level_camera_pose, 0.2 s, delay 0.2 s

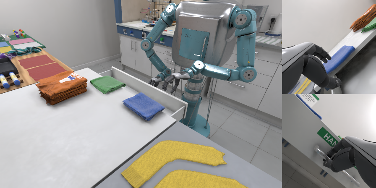R 67 657 1072, -48 74 -46, -54 -67 -51, 0, tips 15 44 123, 21 53 124, 2 49 125. L 160 488 812, -50 81 -32, 68 59 43, 62, tips 15 -8 124, 21 -85 125, 4 -85 125. Base. Camera 1364, 0 54 84, 100 0 0
R517664518452574454446433449000t500500500i500500500m500500500 L540622453450581468568559543062t500500500i500500500m500500500 B500500500

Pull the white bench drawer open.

R521664522452575454446434449000t505530483i498478488m503489494 Lm500500501
